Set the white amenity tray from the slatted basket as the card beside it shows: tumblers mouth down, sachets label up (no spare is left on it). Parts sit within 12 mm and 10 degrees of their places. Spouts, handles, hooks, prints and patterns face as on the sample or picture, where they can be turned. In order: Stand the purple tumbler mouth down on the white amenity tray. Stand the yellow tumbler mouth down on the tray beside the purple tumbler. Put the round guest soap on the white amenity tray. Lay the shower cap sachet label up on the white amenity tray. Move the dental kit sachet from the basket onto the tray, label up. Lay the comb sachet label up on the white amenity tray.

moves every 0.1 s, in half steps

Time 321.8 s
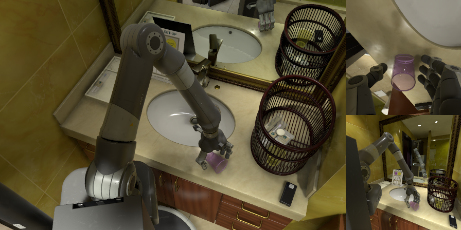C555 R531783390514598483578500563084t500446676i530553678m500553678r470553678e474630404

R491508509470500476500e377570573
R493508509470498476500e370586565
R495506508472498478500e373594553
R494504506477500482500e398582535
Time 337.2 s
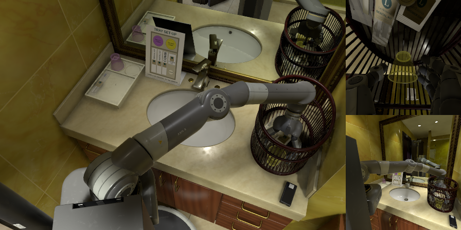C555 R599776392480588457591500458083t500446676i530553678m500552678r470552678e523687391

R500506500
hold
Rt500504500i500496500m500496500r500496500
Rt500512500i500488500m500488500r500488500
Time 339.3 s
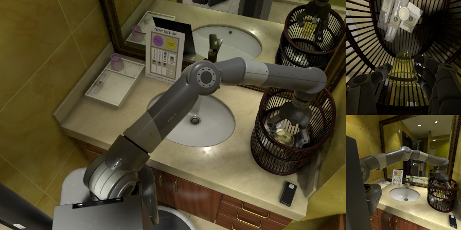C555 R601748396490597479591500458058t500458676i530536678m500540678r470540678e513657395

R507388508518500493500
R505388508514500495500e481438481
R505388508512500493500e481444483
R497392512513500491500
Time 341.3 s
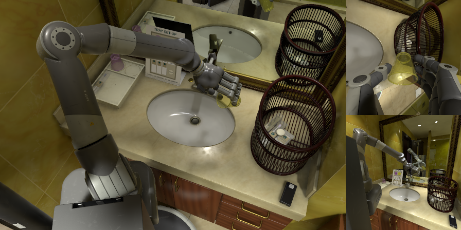C555 R541721428564576493566440455058t500458676i530536678m500540678r470540678e416624396

R398532531509500487500
R398532529511498491500
R398532525514496495500
R397532521516496499500
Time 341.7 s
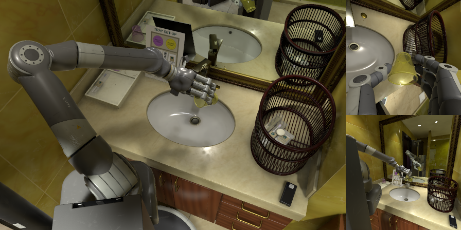C555 R518728435570571501562439451058t500458676i530536678m500540678r470540678e393635390

R397532521518496503500
R395530522520494505500
R395530518520494505500
R395530516520494505500
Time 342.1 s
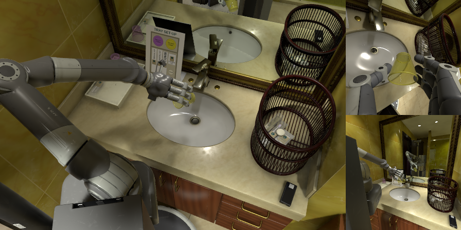C555 R495735440569571514565448445058t500458676i530536678m500540678r470540678e379639377

R397532517521494507500
R397532515519494507500
R397530511519494507500
R394530508519494507500
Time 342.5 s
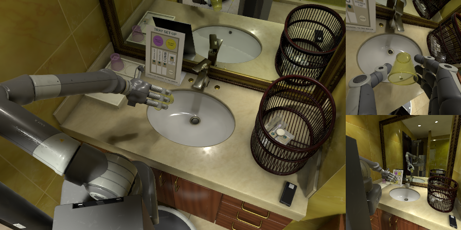C555 R472742443565571528570460441058t500458676i530536678m500540678r470540678e368644362

R394530506519494507500
R394530506519494507500e465534426
R396530503517494507500
R396532499517494507500
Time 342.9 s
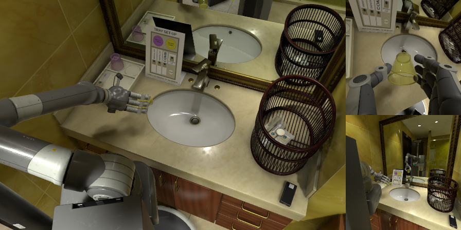C555 R448748445560569540574472439058t500458676i530536678m500540678r470540678e359652345

R394530498517494507500
R393530496515494509500
R395530495515496509500
R397530495515496507500
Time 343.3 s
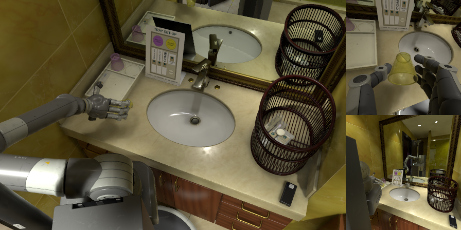C555 R425755444555567551577484439058t500458676i530536678m500540678r470540678e353666327

R395530493515494507500
R393530494517494509500
R399530493515494509500
R418540498513496507500
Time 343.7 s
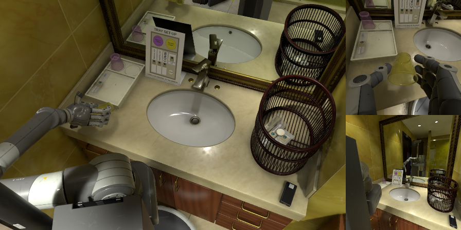C555 R401762443549563560580495440058t500458676i530536678m500540678r470540678e353683310

R440552506510496505500
R473566514
R499574518
R509564515
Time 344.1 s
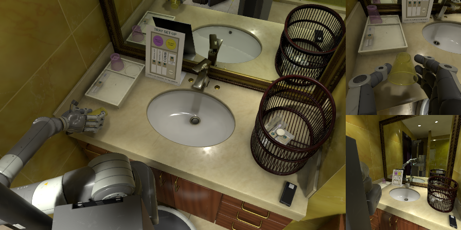C555 R394775446547561564581500441058t500458676i530536678m500540678r470540678e354698309

R507544508
R502524500
hold
hold
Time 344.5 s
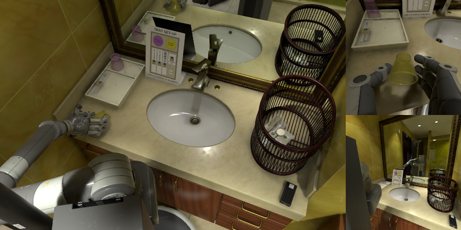C555 R394782447546561564581500442058t500458676i530536678m500540678r470540678e354702311

hold
Rt500506499m500495499r500496500
R500500500t500502500m500498500r500498500
Rt500499500i500501500m500501500r500501500
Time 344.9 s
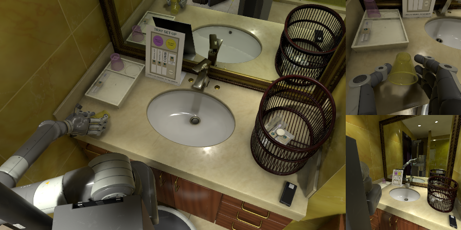C555 R394782447546561564581500442059t500458676i530536678m500540678r470541678e354702311

Rt500498500i500502500m500502500r500502500
R500498500t500497500i500504500m500503500r500503500
R502496502t500496500i500505500m500504500r500504500
R502498502494500504500t500489500i500514500m500511500r500511500e490458525
R504500504487500509500t500487500i500516501m500513500r500512500e483424549
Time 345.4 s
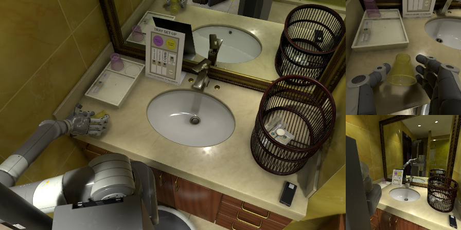C555 R395782447545563563581500442070t500453676i530542678m500546678r470546678e353698313

R504500506479500516500
R505498508475500518500i500507500
R507496508471500520500
R507498508470500522500
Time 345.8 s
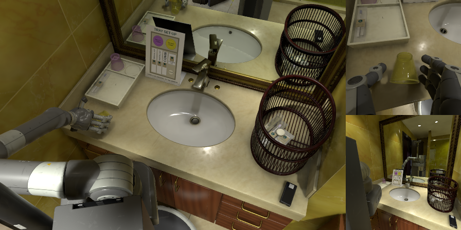C555 R395782448537578551581499442089t500443676i530555678m500555678r470555678e352673333

R507498510470500522500
R507498510472500522500
R505498510472502522500
R505498510470502522500
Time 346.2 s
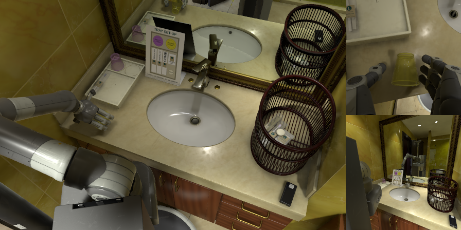C555 R396782449523592532581500441090t500442676i530555678m500555678r470555678e363651357

R507500510469500520500
R509500507469500520500t500503500i500497500m500497500r500497500
R507502508470500522500i500498500m500499500r500498500
R507502510472500522500i500498500m500497500r500498500
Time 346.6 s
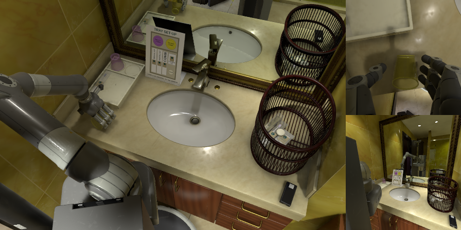C555 R397782450508599510581500442087t500444676i530554678m500554678r470554678e375644375

R509504509472500522500t500503500i500499500m500499500r500499500
R507504508470500522500t500501500
R507504508470500522500m500499500
R507506510470500522500
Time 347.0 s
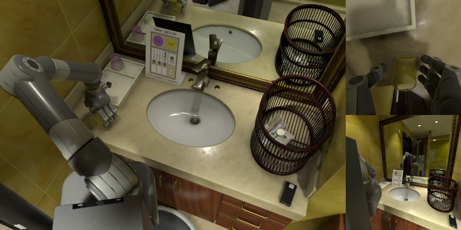C555 R398783452492599488581500442084t500446676i530553678m500553678r470553678e387645391

R509506507470500522500
R509506507471500520500
R507506508471500520500
R504506506473500520500
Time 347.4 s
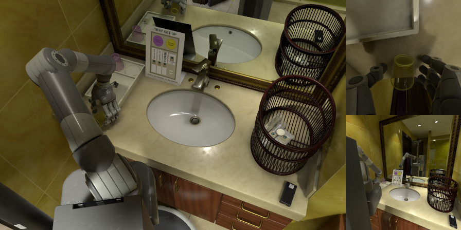C555 R399784453477592467581500442084t500446676i530553678m500553678r470553678e400653405

R506506506479500516500
R504504504487500509500
R500502502494502504500
hold
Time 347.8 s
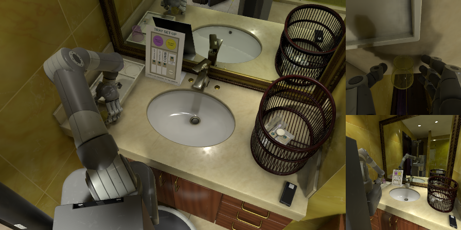C555 R400784454470585458581500442084t500446676i530553678m500553678r470553678e407659411

hold
hold
R496500494500502500500
R491500493500504500500t500504500i500496500m500496500r500496500
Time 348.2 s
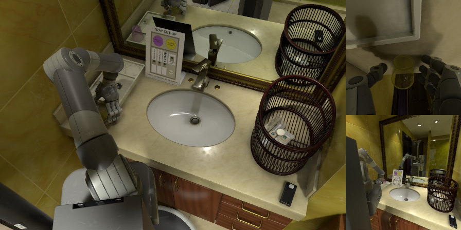C555 R399785453469585458580500441084t500446676i530553678m500553678r470553678e407659411

R494500494t500512500i500488500m500488500r500488500
Rt500512500i500488500r500488500
Rt500512500i500488500m500488500r500488500
Ri500494500m500494500r500494500
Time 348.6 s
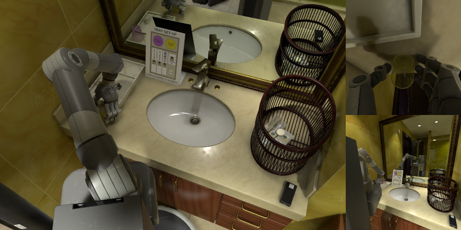C555 R399785453469585458580500440059t500458676i530540678m500540679r470540678e406658411

Rt500503500i500498500m500498500r500498500
Rt500506499i500497499m500497499r500497499
Rt500507498i500496499m500496499r500496499
hold
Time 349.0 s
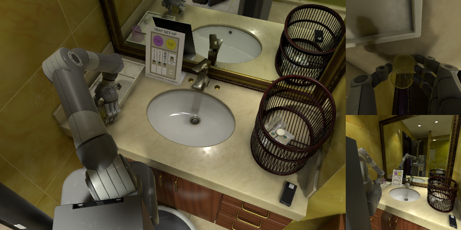C555 R399785453469585458580500440053t500461675i530536677m500538678r470539678e406658411

Rt500507499i500497500m500495499r500494499
Rm500494499
Ri500498500
Rr500494499
Rt500507499
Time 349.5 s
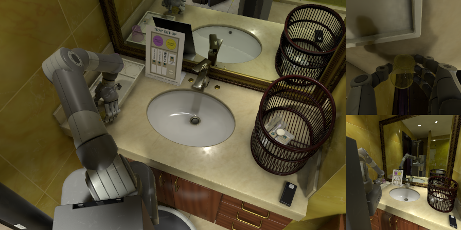C555 R399785453469585458580500440052t500461676i530534677m500537678r470538678e406658411

Re519492507
Re535484512
Re541482513
Re539484511
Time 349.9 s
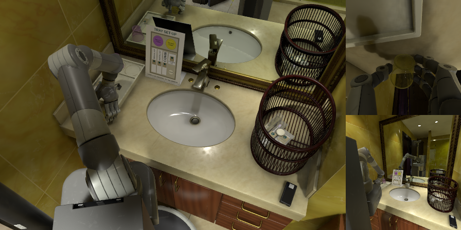C555 R399785453469585458580500440052t500461676i530534677m500537678r470538678e412655413

Re541486511
Re541488511
R500498500e539488509
R500480500504500498500e520472495
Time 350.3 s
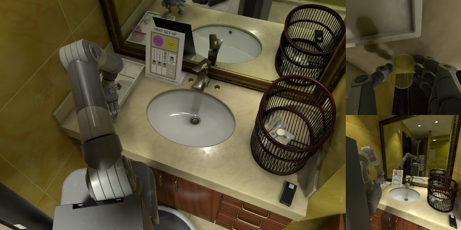C555 R399784453469585458580500440052t500461676i530534677m500537678r470538678e421653415

R498456498510500493500e498448476
R498434504515500489500e481428459
R503422514521500484500
R512434531527500480500
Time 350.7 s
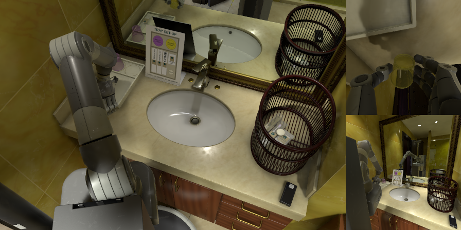C555 R399772455476592468580501440052t500462676i530534677m500537678r470538678e418638407

R517452545529500480500
R520464555529500480500
R522470559530500478500
R520474559530500478500
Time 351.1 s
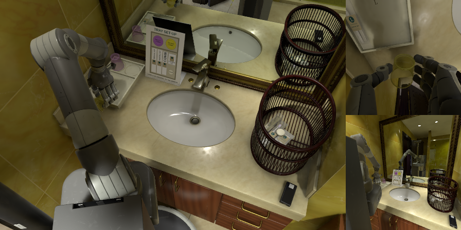C555 R404763466491599490580502440052t500461676i530534677m500537678r470538678e412630398

R520478559530500478500
R522480561532500478500
R522482559532500478500
R522484559530500478500
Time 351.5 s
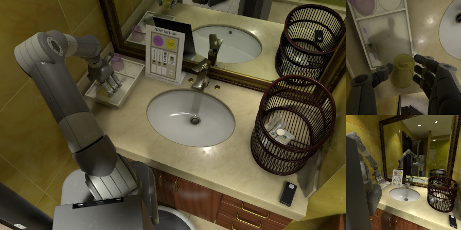C555 R409759480507599513580503440052t500461676i530534677m500537678r470538678e404629393

R522488559530498476500
R522492561532498476500
R520494559532500478500
R522496559532500478500
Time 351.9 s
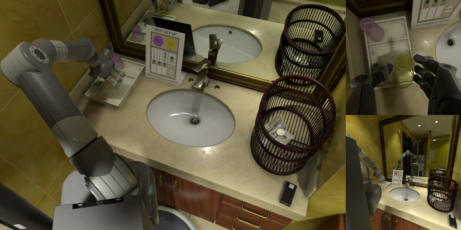C555 R414756494522591535581503441052t500462676i530534677m500537678r470538678e393635389

R522500559532498476500
R522502561530498476500
R522504561530498476500
R522508561532500478500
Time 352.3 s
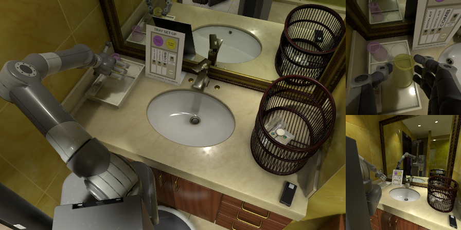C555 R419756507536576554582502443052t500462676i530534677m500537678r470538678e380650387

R522512561532500478500
R522512559532498476500
R522514559530498476500e467640492
R522516555528498478500
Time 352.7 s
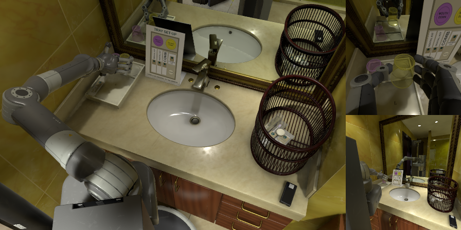C555 R424757521547555569583501444052t500462676i530534677m500537678r470538678e371677386

R522518549527498480500
R515534535521498484500
R507552520513500491500
R505562510506500494500
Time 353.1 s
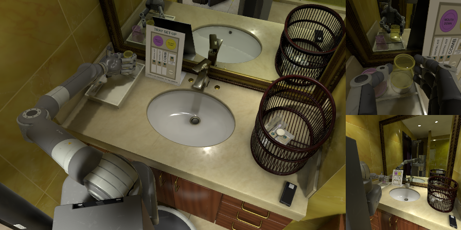C555 R427763529551539576583501444052t500462676i530534677m500537678r470538678e372704385

R502558504
R502548498
R502536498
R502524500
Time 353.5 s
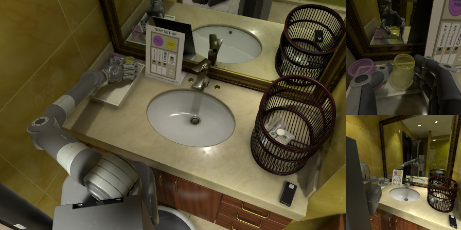C555 R427774529552538577583500444052t500462676i530534677m500537678r470538678e375715385

R502510500
hold
hold
R500500500t500506499i500498500m500495499r500495500
R500502500t500503500i500499500m500498500r500498500
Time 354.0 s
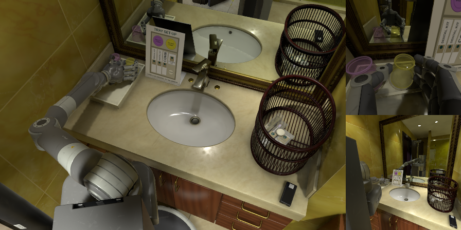C555 R427775530552538577583500444052t500461676i530534677m500537678r470538678e375716385

Rt500499500i500501500m500501500r500501500
R502498500t500498500i500502500m500502500r500502500
Rt500497500i500504500m500503500r500503500
R500494500t500496500i500505500m500504500r500504500
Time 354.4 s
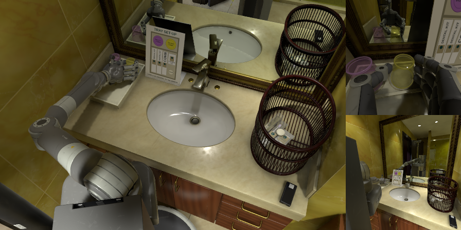C555 R428775530552538577583500444056t500459676i530536678m500539678r470540678e375715385

R498482496t500493500i500509500m500506500r500507500
R495466492i500508500r500504500
R487454481m500504500r500503500e474474476
R478450468e465478460
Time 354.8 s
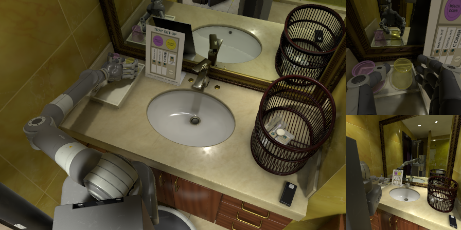C555 R426769527552538577583500444068t500453676i530544678m500545678r470545678e372711382

R471454458e462480449
R471460456e466488450
R477472464
R484482475
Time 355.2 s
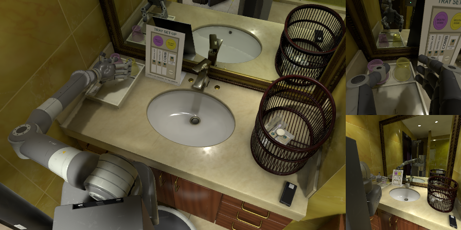C555 R420760518551538577583500445069t500453676i530545678m500545678r470545678e364707372

R493490488
hold
hold
hold
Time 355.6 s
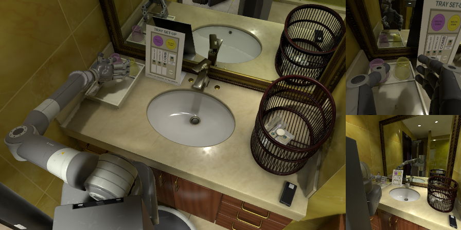C555 R419759517552538577583500444069t500453676i530545678m500545678r470545678e363706371

R522492496496500498500t500504500i500496500m500496500r500496500
R547482491492500495500t500505500i500495500m500495500r500495500
R573470485487498491500t500505500m500495500r500495500
R587464482483498489500t500505500i500495500m500495500r500495500
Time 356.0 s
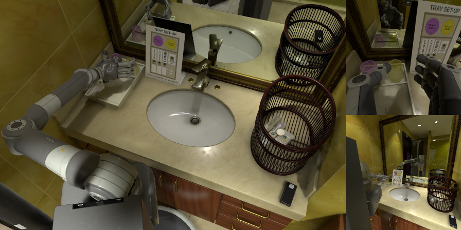C555 R429755515553540575583493445062t500456676i530541678m500541678r470541678e363697374

R597462481479500489500t500505500i500496500m500495500r500495500
R599462481479500489500t500506499r500497500
R601462479479500489500t500502500r500498500
R599462479479500487500t500506499i500497500m500497499r500497499
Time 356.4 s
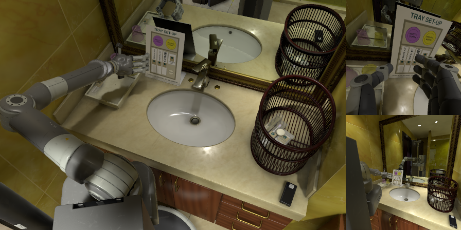C555 R450747510556546569582478448052t500461676i530537678m500537678r470537678e369675383

R599460479479500487500t500500501i500499500m500499500r500499500
R599462477479500489500t500499500
R600462475477500490500m500501500
R598464473475500490500
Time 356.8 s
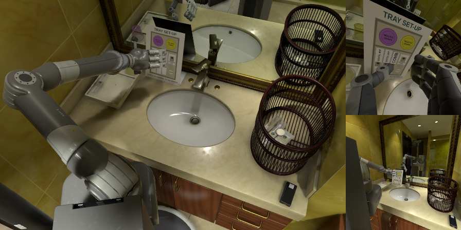C555 R472739505560552561580462454051t500462676i530536678m500536678r470537678e380658391

R598466473475500490500
R598468471473500490500
R598468467471500488500
R598468465469500488500e570446521
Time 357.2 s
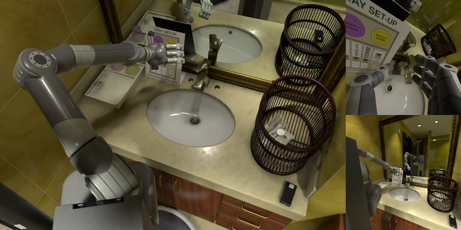C555 R494732498564558550576447464052t500461676i530536678m500537678r470537678e394644397

R596472463467502490500
R597472461467504490500
R595474459465504490500
R593476457465502490500
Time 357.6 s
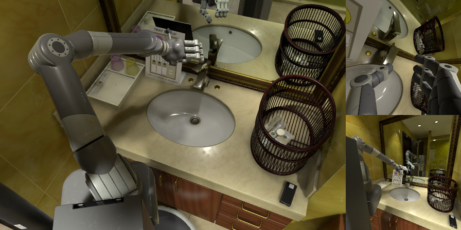C555 R515726489570563534571433478052t500461676i530536678m500537678r470537678e409635401

R593478457463502493500
R591480457463502493500
R593480455466502494500
R591482451468500496500
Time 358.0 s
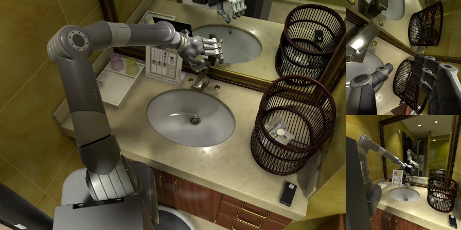C555 R536722479573566515567426497052t500461676i530536678m500537678r470537678e424632405

R595480449472498500500
R592482447474496504500
R592484443477494510500
R590486443479492516500
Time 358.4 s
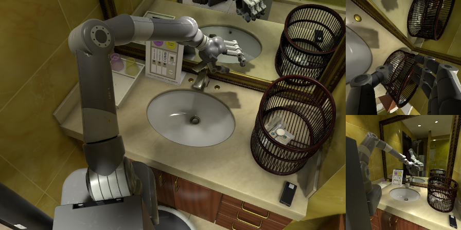C555 R556718467571570503569429514052t500461676i530536678m500537678r470537678e441627405

R592486439481490519500
R590488435486490523500
R587490434490490529500e609472458
R584492434492488533500e602488465
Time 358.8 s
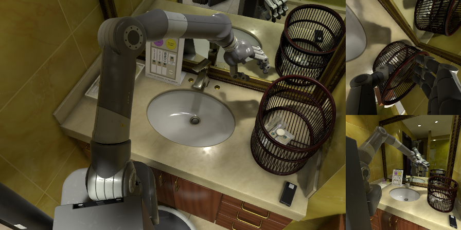C555 R575716453558582499579445527052t500461676i530536678m500537678r470537678e464620397

R578494438496486534500e596498467
R570496445498486534500
R570496443496488534500
R574498439496488534500
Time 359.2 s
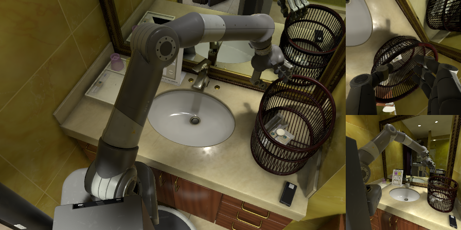C555 R591715440535594500587467537052t500461676i530536678m500537678r470537678e486622390

R572502441498488534500
R568506443498488532500
R561520450498490528500
R553542458498492524500
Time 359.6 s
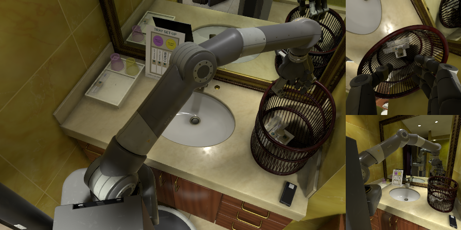C555 R606717428512599501589489545052t500461676i530536678m500537678r470537678e510635383

R544562467497492520500
R528584478499494514500
R513602489501498508500
R504606498
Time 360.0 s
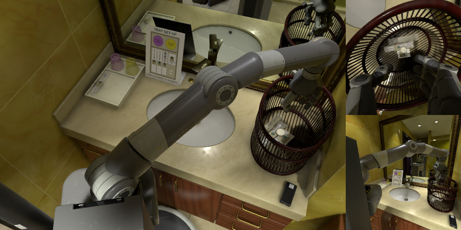C555 R612734423499600500588500548052t500461676i530536678m500537678r470537678e524654381

R500606500
R496606502
R496602504
R496596504
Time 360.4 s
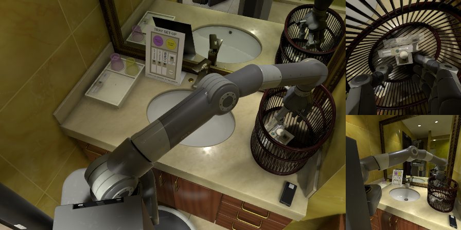C555 R612758423499600500588501548052t500461676i530536678m500537678r470537678e526663382

R496590504
R496570504
R498546502
R500520502
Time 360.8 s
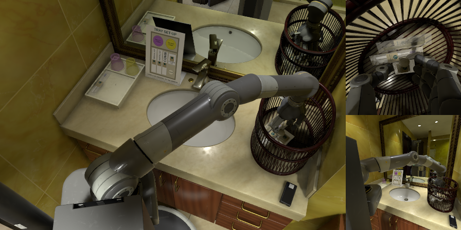C555 R611773424499600500588501548052t500461676i530536678m500537678r470537678e527672383

hold
R500498500
hold
R500504500
